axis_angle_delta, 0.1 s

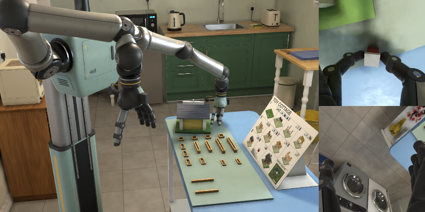R 496 -253 1242, 0 0 -100, 0 100 0, 126, tips 0 -75 145, 23 74 147, 0 74 147, -23 74 147. L 312 761 832, 1 -6 -100, -21 98 -6, 24, tips 0 23 145, 23 -100 131, 0 -19 147, -23 -100 131. Base. Camera 1114 -978 1722, -54 75 -39, 82 57 -3

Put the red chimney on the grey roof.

right position: 0.0 0.0 0.0; rotation: 0.57 -0.82 -0.06 0.1
left position: 0.0 0.0 0.0; gripper: 1.6; thumb: 0.0 -0.4 0.0; index: 0.0 -0.3 -0.3; middle: 0.0 0.5 0.0; ring: 0.0 -0.2 -0.2
base: 0.0 0.0 0.0
